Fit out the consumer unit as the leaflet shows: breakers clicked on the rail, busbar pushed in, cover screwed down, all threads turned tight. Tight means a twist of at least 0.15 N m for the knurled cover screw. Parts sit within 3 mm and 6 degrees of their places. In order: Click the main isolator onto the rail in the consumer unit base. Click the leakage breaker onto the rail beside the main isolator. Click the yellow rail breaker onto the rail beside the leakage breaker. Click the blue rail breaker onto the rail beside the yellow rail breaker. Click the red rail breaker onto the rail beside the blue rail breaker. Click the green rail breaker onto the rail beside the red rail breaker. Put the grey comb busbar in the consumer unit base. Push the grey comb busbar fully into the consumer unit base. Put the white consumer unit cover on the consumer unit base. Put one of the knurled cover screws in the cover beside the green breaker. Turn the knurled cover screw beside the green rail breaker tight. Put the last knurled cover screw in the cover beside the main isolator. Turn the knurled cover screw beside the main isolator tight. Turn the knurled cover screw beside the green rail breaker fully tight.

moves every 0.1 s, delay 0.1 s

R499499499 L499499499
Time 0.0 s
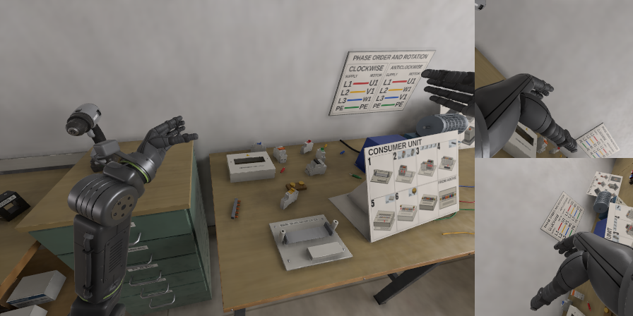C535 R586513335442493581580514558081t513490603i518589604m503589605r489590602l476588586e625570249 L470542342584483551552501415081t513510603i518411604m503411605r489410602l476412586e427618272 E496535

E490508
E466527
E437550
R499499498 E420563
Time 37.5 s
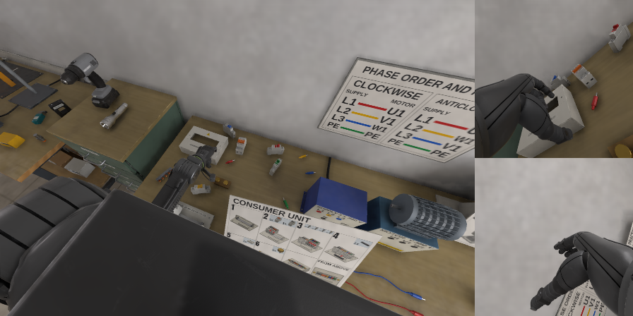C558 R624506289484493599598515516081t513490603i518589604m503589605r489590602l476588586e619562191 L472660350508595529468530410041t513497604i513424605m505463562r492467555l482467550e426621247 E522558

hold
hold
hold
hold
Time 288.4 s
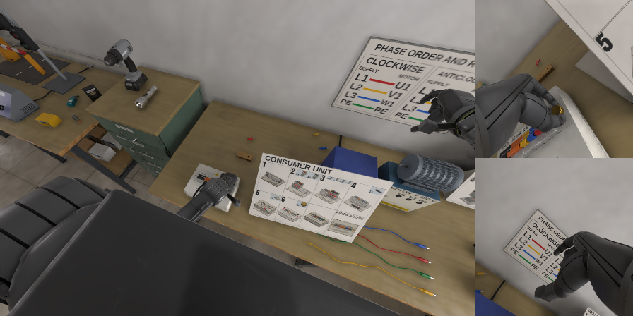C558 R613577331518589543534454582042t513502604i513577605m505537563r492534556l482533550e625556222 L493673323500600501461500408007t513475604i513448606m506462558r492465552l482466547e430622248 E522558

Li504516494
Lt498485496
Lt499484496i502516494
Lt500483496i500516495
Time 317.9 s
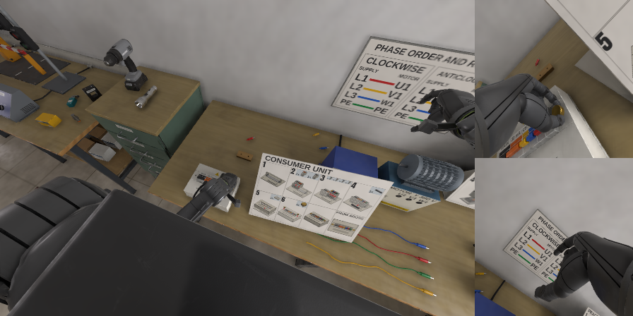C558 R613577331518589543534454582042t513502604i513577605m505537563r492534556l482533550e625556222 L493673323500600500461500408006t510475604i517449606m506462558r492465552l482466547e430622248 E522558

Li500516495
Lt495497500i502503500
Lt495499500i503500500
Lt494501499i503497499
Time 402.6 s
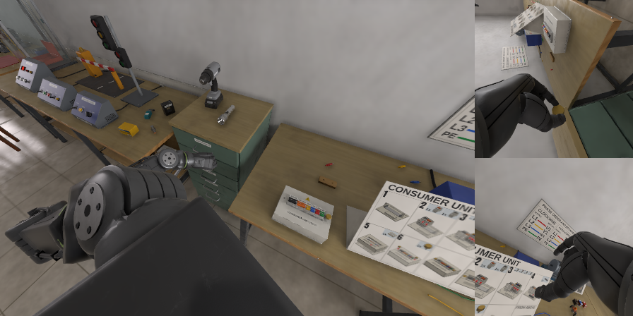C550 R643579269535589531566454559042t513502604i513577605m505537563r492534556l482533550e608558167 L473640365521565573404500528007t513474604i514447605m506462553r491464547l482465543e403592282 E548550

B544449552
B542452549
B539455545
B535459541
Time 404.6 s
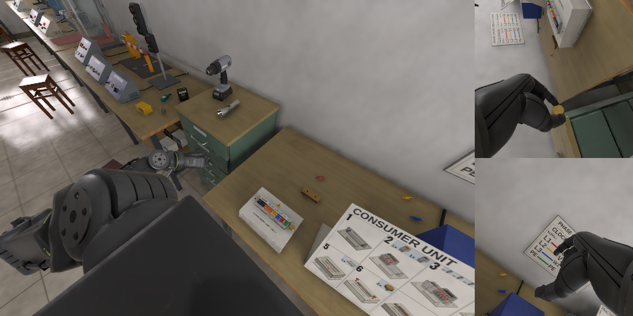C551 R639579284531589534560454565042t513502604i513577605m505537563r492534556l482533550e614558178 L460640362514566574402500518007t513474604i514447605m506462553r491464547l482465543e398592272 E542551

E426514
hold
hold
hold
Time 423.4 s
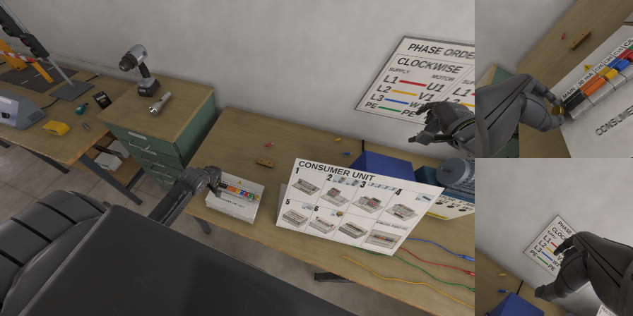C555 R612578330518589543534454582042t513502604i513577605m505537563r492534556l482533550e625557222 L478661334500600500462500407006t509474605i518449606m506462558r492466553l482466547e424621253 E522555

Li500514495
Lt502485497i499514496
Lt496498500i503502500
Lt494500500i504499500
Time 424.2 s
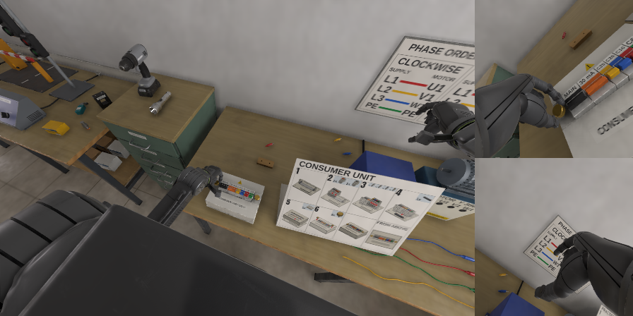C555 R612578330518589543534454582042t513502604i513577605m505537563r492534556l482533550e625557222 L478661334500600500463500407005t501475605i524452605m506462558r492466553l482466547e424621252 E522555

Lt512505499i489493500
Lt508499500i493501500
Lt504492499i498509499
Lt502486497i502515497
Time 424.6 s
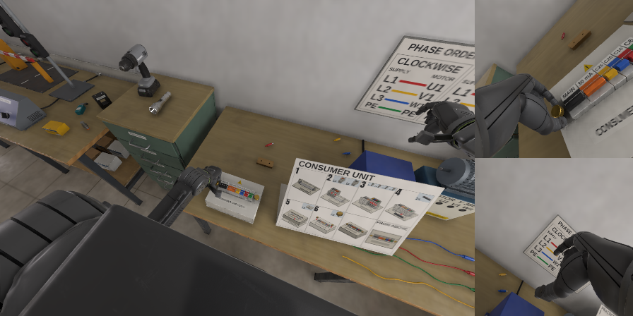C555 R612578330518589543534454582042t513502604i513577605m505537563r492534556l482533550e625557222 L478661334500600500462500407012t513478604i513445605m506462558r492466553l482466547e424621253 E522555

Lt498487497i502514496
hold
Lt497488497i502513496
Li503513496
Lt497487497i504514496
Lt497486497i504514496
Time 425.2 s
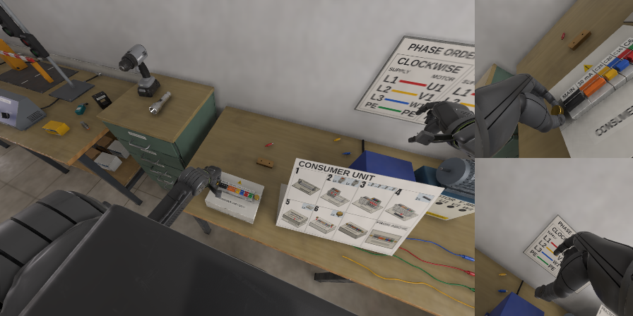C555 R612578330517589543534454582042t513502604i513577605m505537563r492534556l482533550e625557222 L478661334500600500462500407007t512475604i513448605m506462558r492466553l482466547e424621253 E522555

Lt498485497i503514496
Lt499485497i501514495
Lt501485497i499514495
Lt496497500i503502500
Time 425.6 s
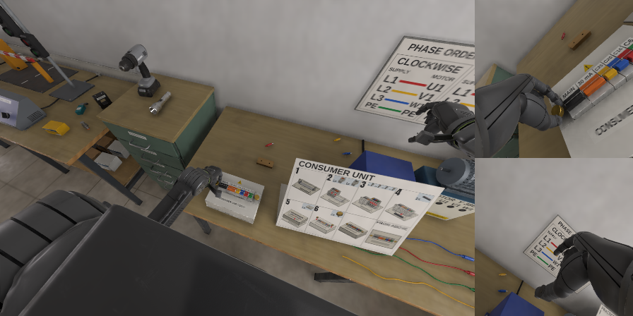C555 R612578330518589543534454582042t513502604i513577605m505537563r492534556l482533550e625557222 L478661334500600500462500407004t506473605i520451606m506462558r492466553l482466547e424621253 E522555

Lt495500500i504500500
Lt495501500i505498500
Lt498503500i503496500
Lt504506500i498493500
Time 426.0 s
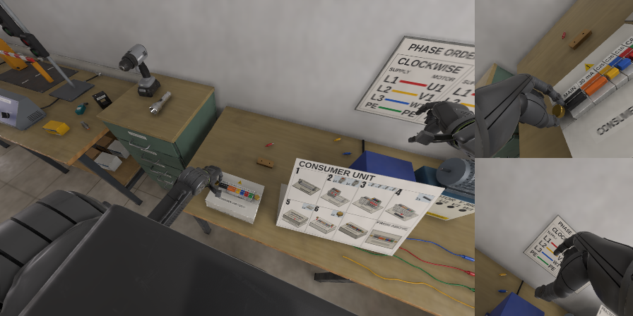C555 R612578330518589543534454582042t513502604i513577605m505537563r492534556l482533550e625557222 L478661334500600500463500407003t500473605i524453605m506462558r492466553l482466547e424621253 E522555

Lt510507499i492491500
Lt513505500i488492501
Lt510501499i491498500
Lt505494499i496506499
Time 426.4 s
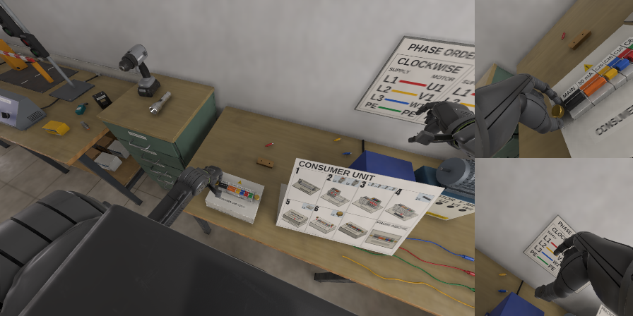C555 R612578330518589543534454582042t513502604i513577605m505537563r492534556l482533550e625557222 L478661334500600500462500407013t509479605i517444605m506462558r492466553l482466547e424621253 E522555

Lt502488497i501513497
Lt501486497i502515497
Lt498488498
Lt497489497i502513496
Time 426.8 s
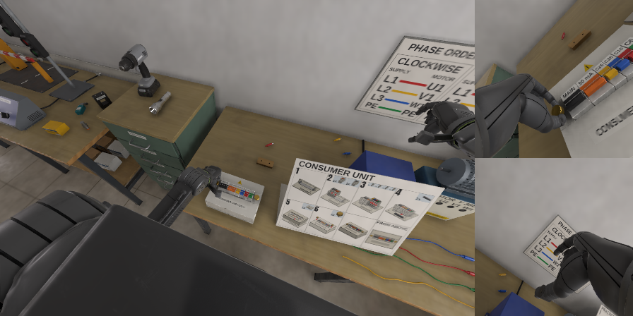C555 R612578330518589543534454582042t513502604i513577605m505537563r492534556l482533550e625557222 L478661334500600500462500407007t514475604i513448605m506462558r492466553l482466547e424621253 E522555

Lt497488497i503513495
Lt497487496i504513495
hold
Lt498486497i503514496
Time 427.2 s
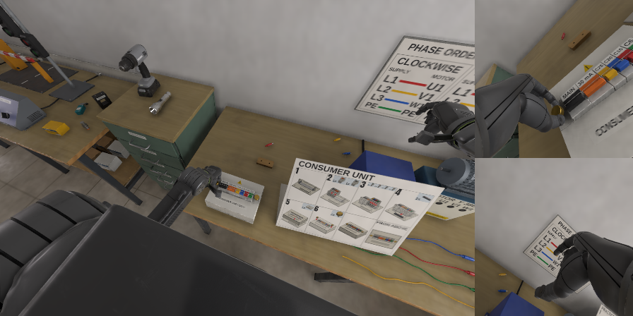C555 R612578330517589543534454582042t513502604i513577605m505537563r492534556l482533550e625557222 L478661334500600500462500407007t511475604i515448605m506462558r492466553l482466547e424621253 E522555

Lt500485498i502514496
hold
Lt502485497i498513495
Lt496499500i503500500
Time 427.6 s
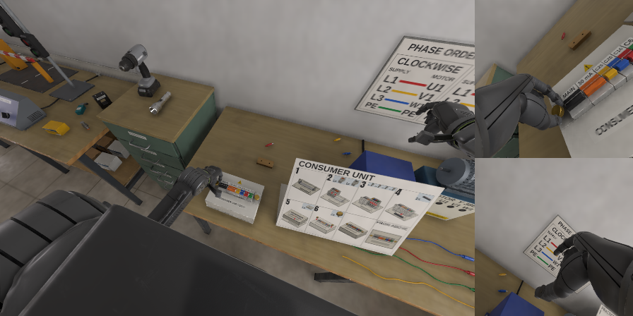C555 R612578330518589543534454582042t513502604i513577605m505537563r492534556l482533550e625557222 L478661334500600500462500407003t505473605i522452606m506462558r492466553l482466547e424621253 E522555

Lt494501500i505498500
Lt495502500i504497500
Lt501504499i500494500
Lt508506499i494491500
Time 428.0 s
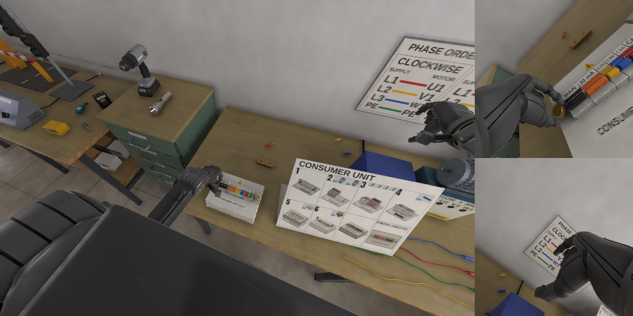C555 R612578330518589543534454582042t513502604i513577605m505537563r492534556l482533550e625557222 L478661334500600500463500407003t500473605i524453605m506462558r492466553l482466547e424621252 E522555

Lt513506500i490491501
Lt512504500i490496501
Lt507498499i494503499
Lt503490498i499511498
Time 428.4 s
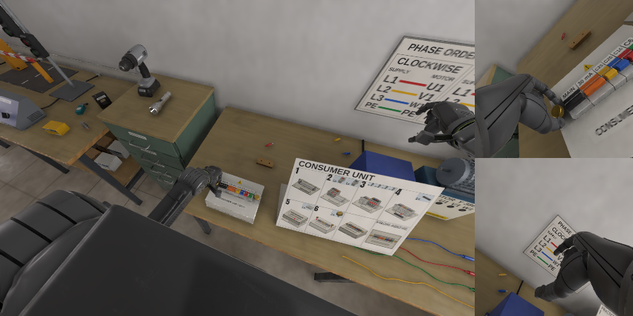C555 R612578330517589543534454582042t513502604i513577605m505537563r492534556l482533550e625557222 L478661334500600500462500407014t511479605i515444606m506462558r492466553l482466547e424621253 E522555

Lt501486497i502514497
Lt498488498i502513497
Li502513496
Lt497488497
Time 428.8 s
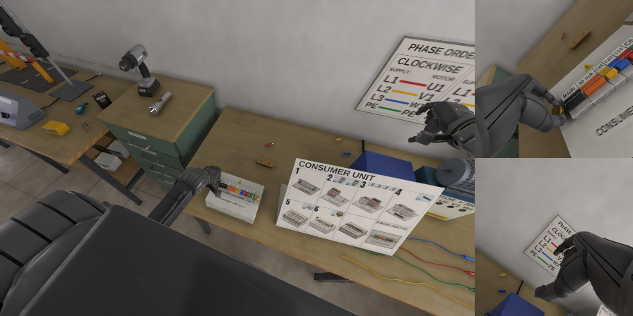C555 R612578330518589543534454582042t513502604i513577605m505537563r492534556l482533550e625557222 L478661334500600500462500407007t514475604i514448606m506462558r492466553l482466547e424621253 E522555

Li503513495
Lt497487496i503514495
Lt497486497i503514496
Lt498485497i502514496
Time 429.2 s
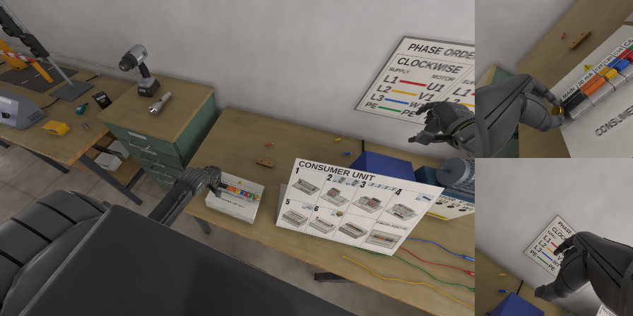C555 R612578330518589543534454582042t513502604i513577605m505537563r492534556l482533550e625557222 L478661334500600500462500407006t510475604i517449605m506462558r492466553l482466547e424621253 E522555

hold
Lt501485497i499514495
Lt496497500i503502500
Lt495500500i505499500
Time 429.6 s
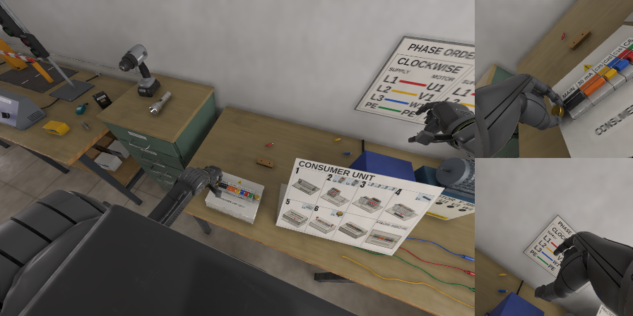C555 R612578330518589543534454582042t513502604i513577605m505537563r492534556l482533550e625557222 L478661334500600500462500407003t505473605i521452606m506462558r492466553l482466547e424621253 E522555

Lt495501500i505498500
Lt499503500i502495500
L501500498t505506499i496492500
Lt511507499i491491500
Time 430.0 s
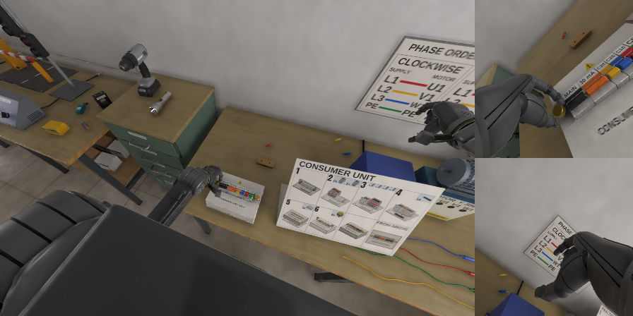C555 R612578330518589543534454582042t513502604i513577605m505537563r492534556l482533550e626557222 L478661334500600500463500407004t500474605i524452605m506462558r492466553l482466547e424621252 E522555

Lt513505499i489493500
Lt509500500i492500500
Lt504493499i497507499
Lt502487498i501513498
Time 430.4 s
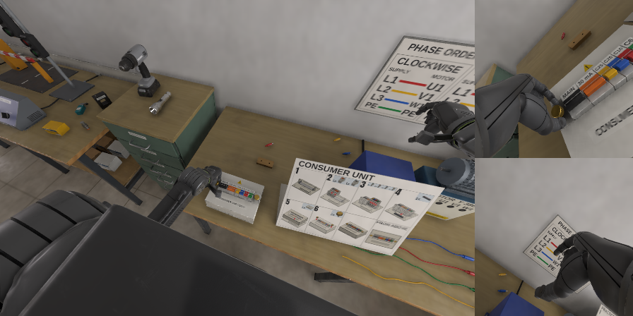C555 R612578330517589543534454582042t513502604i513577605m505537563r492534556l482533550e625557222 L478661334500600500462500407014t513479604i513444605m506462558r492466553l482466547e424621253 E522555

Lt501486497i502514497
Lt498488497
Lt497489497i502513496
Lt497488497i503513496
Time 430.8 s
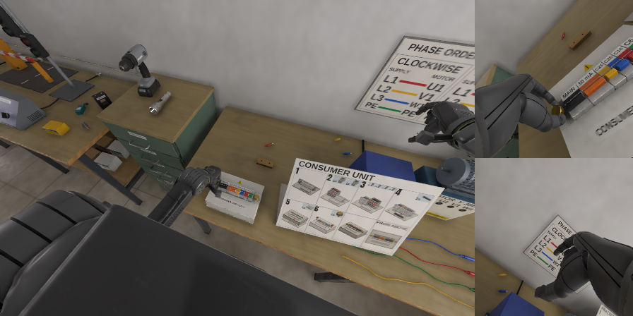C555 R612578330518589543534454582042t513502604i513577605m505537563r492534556l482533550e625557222 L478661334500600500462500407007t513475604i513448606m506462558r492466553l482466547e424621253 E522555

Lt497487497i504514495
Lt497486497i504514495
Li503514495
Lt500485497i501514496
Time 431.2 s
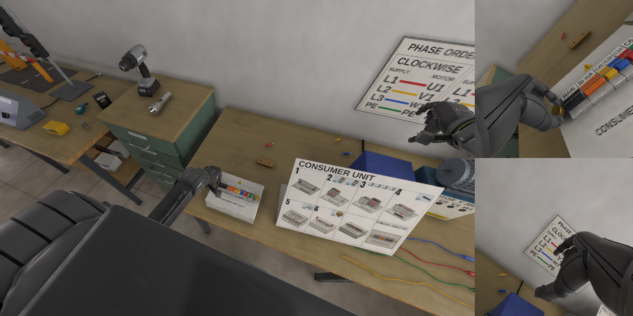C555 R612578330518589543534454582042t513502604i513577605m505537563r492534556l482533550e625557222 L478661334500600500462500407006t508474605i518449606m506462558r492466553l482466547e424621253 E522555

Lt501485497
Li498513496
Lt495499500i503500500
Lt494501500i505498500
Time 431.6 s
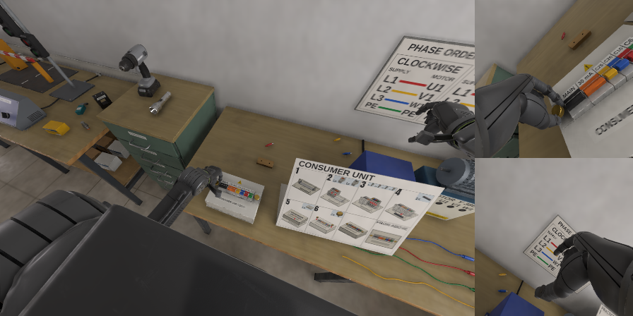C555 R612578330518589543534454582042t513502604i513577605m505537563r492534556l482533550e625557222 L478661334500600500463500407003t504473605i523452606m506462558r492466553l482466547e424621253 E522555

Lt495502500i503496500
Lt502505500i499493500
Lt509506499i493491500
Lt513506499i489492500
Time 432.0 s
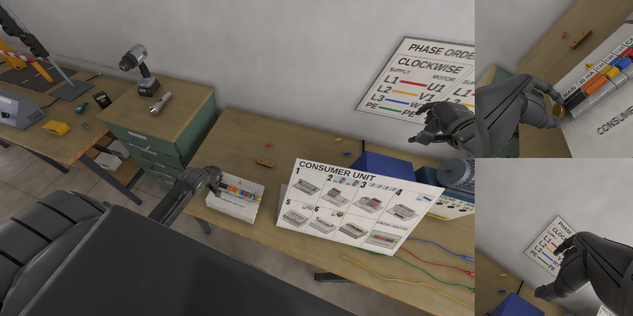C555 R612578330518589543534454582042t513502604i513577605m505537563r492534556l482533550e625557222 L478661334500600500462500407009t503476605i522448605m506462558r492466553l482466547e424621253 E522555

Lt511503499i490497500
Lt506496499i495504499
Lt503489498i500511498
Lt501485497i502515497
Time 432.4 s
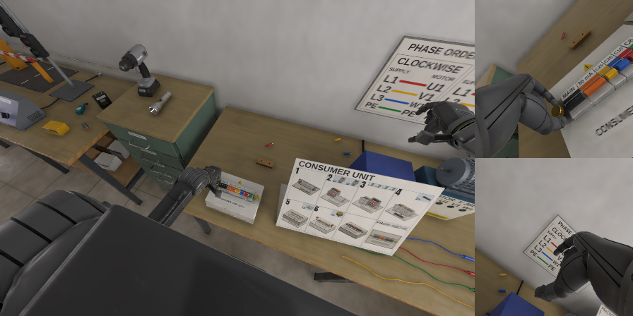C555 R612578330518589543534454582042t513502604i513577605m505537563r492534556l482533550e625557222 L478661334500600500462500407010t513477604i513446605m506462558r492466553l482466547e424621253 E522555

Lt498488498
Li502513496
Lt498488497i503513496
Lt498487497
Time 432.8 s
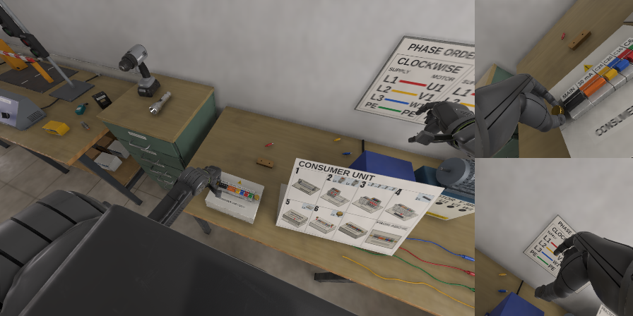C555 R612578330517589543534454582042t513502604i513577605m505537563r492534556l482533550e625557222 L478661334500600500462500407007t512475604i513448606m506462558r492466553l482466547e424621253 E522555

Lt497487497i504514496
Lt497486497
Lt498485497i503514496
Lt500485497i501514495
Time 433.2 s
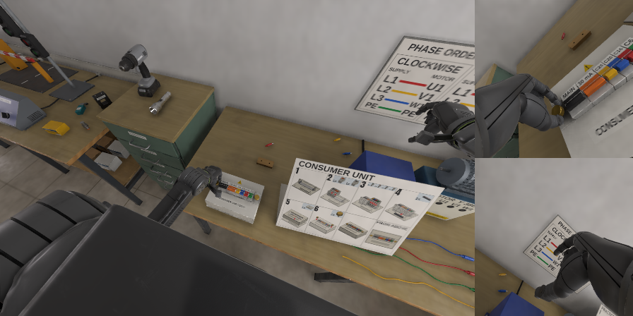C555 R612578330518589543534454582042t513502604i513577605m505537563r492534556l482533550e625557222 L478661334500600500462500407006t508474605i518449606m506462558r492466553l482466547e424621253 E522555

Lt501485497i499514495
Lt497498500i503501500
Lt495501500i504498500
Li504497500
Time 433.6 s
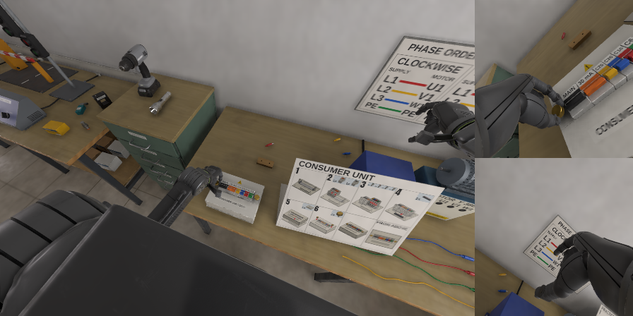C555 R612578330518589543534454582042t513502604i513577605m505537563r492534556l482533550e625557222 L478661334500600500463500407003t503473605i523452606m506462558r492466553l482466547e424621253 E522555

Lt499504499i501495500
Lt506506499i495492500
Lt512507500i490491501
Lt513505500i490494501
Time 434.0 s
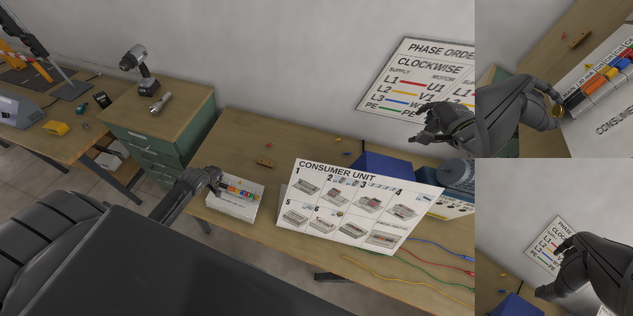C555 R612578330518589543534454582042t513502604i513577605m505537563r492534556l482533550e625557222 L478661334500600500462500407009t504477604i521447605m506462558r492466553l482466547e424621253 E522555

Lt509499500i494501500
Lt504491498i499509498
Lt501486497i501514496
Lt498487497i502514496
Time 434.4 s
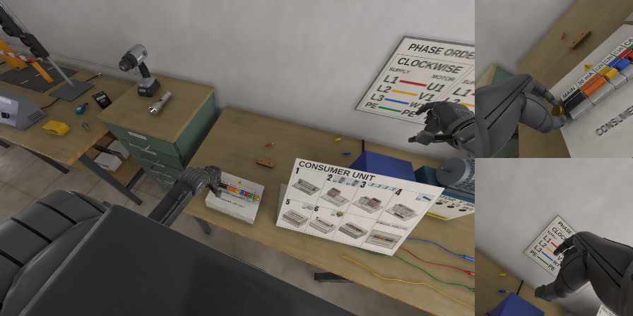C555 R612578330518589543534454582042t513502604i513577605m505537563r492534556l482533550e625557222 L478661334500600500462500407008t514476604i514447605m506462558r492466553l482466547e424621253 E522555

Lt497489497
Lt497489497
Lt497488497i502513496
Lt497487497i503513496
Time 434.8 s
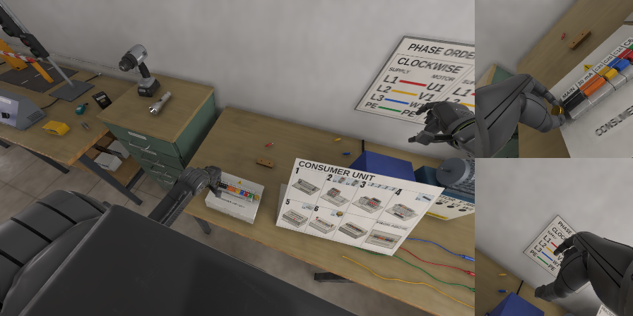C555 R612578330517589543534454582042t513502604i513577605m505537563r492534556l482533550e625557222 L478661334500600500462500407007t512475604i514448605m506462558r492466553l482466547e424621253 E522555

Lt497486497i503514496
Lt498485497i503514496
hold
Lt501485497i499513495
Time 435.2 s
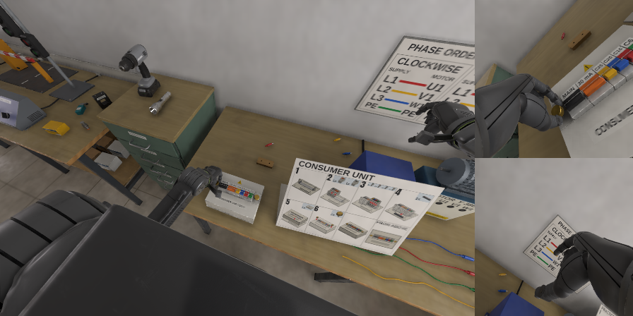C555 R612578330518589543534454582042t513502604i513577605m505537563r492534556l482533550e625557222 L478661334500600500462500407004t506474605i520451606m506462558r492466553l482466547e424621253 E522555

Lt496497500i502502500
Lt495499500i504499500
Lt494501500i505498500
Lt498502500i503496500
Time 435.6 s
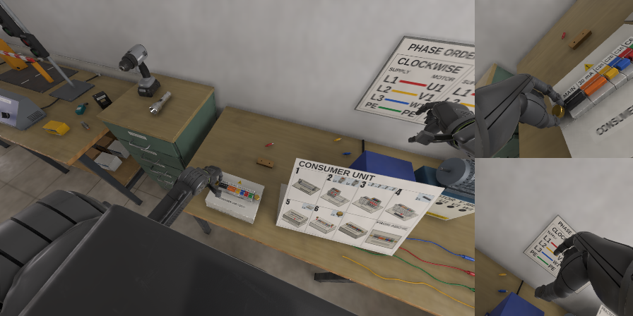C555 R612578330518589543534454582042t513502604i513577605m505537563r492534556l482533550e625557222 L478661334500600500463500407003t501473605i523452605m506462558r492466553l482466547e424621253 E522555

L501500498t504506500i498493500
Lt511507499i492491500
Lt513506499i488492500
Lt510501499i491498500
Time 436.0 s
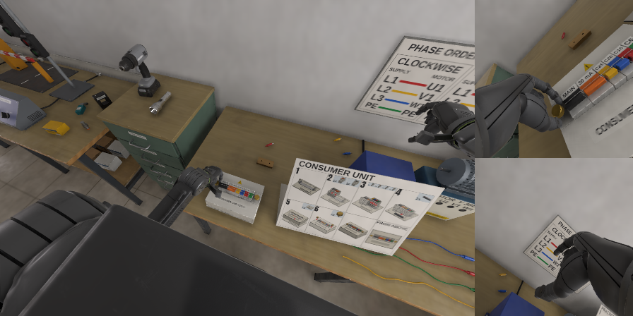C555 R612578330518589543534454582042t513502604i513577605m505537563r492534556l482533550e625557222 L478661334500600500462500407013t509479604i517444605m506462558r492466553l482466547e424621253 E522555

Lt505494499i496506499
Lt502488498i501513498
Lt501486497i502515497
Lt497489498
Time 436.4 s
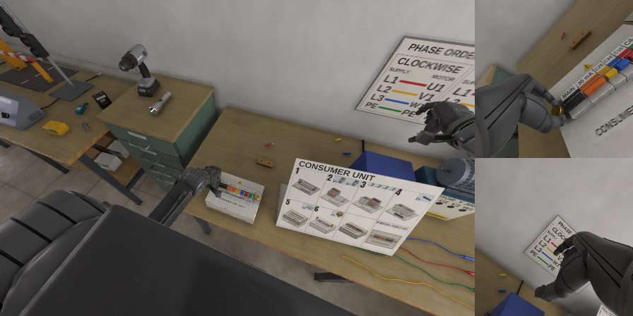C555 R612578330518589543534454582042t513502604i513577605m505537563r492534556l482533550e625557222 L478661334500600500462500407008t514475604i513448605m506462558r492466553l482466547e424621252 E522555

Lt497489497
Lt497488497i503513495
Li504513495
Lt497487497i504514495
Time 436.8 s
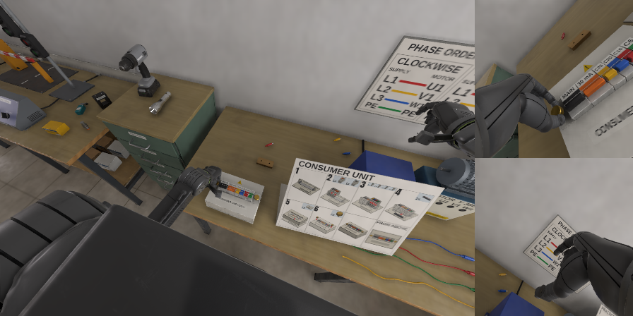C555 R612578330517589543534454582042t513502604i513577605m505537563r492534556l482533550e625557222 L478661334500600500462500407007t512475604i514448606m506462558r492466553l482466547e424621253 E522555

Lt498486497i503514496
Lt499485497
Li500514496
Lt502485497
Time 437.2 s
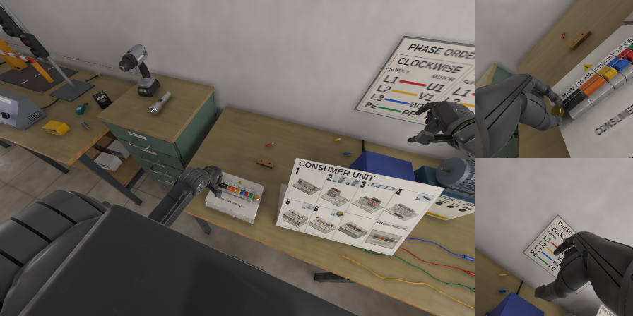C555 R612578330518589543534454582042t513502604i513577605m505537563r492534556l482533550e625557222 L478661334500600500462500407004t506473604i520451606m506462558r492466553l482466547e424621253 E522555

Lt496498500i504501500
Lt494501500i505498500
Li504497500
Lt501504500i500494500
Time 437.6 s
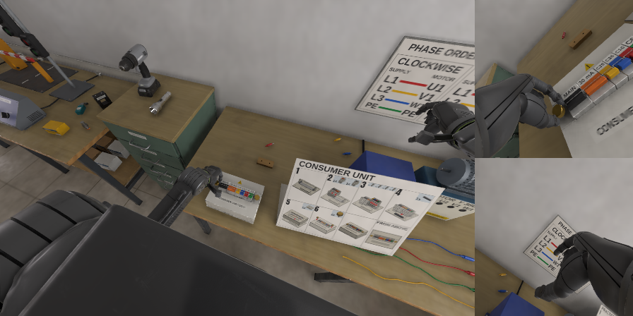C555 R612578330518589543534454582042t513502604i513577605m505537563r492534556l482533550e625557222 L478661334500600500463500407003t500473605i524453605m506462558r492466553l482466547e424621252 E522555

Lt508506500i494491500
Lt513507500i490491501
Lt512504499i490495500
Lt507498499i494503499
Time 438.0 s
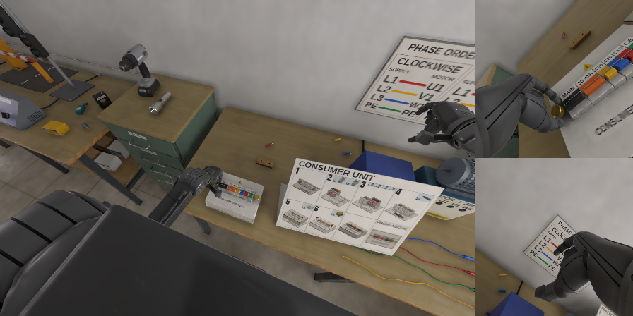C555 R612578330518589543534454582042t513502604i513577605m505537563r492534556l482533550e625557222 L478661334500600500462500407013t509479605i517444606m506462558r492466553l482466547e424621253 E522555

Lt503490498i499510498
Lt501486497i502514497
Lt498488498i502513497
Li502513496
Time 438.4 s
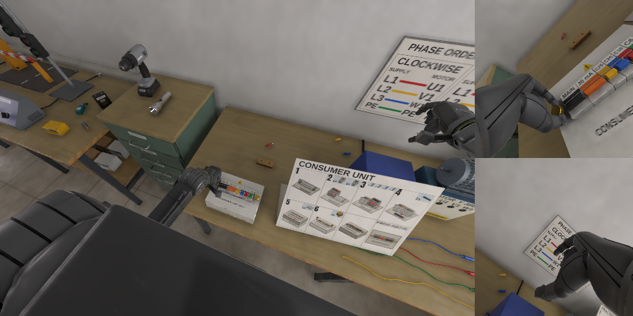C555 R612578330518589543534454582042t513502604i513577605m505537563r492534556l482533550e625557222 L478661334500600500462500407007t514475604i514448605m506462558r492466553l482466547e424621252 E522555

Lt497489497
Lt497488497i503513496
Lt497487497
Lt497486497i503514496
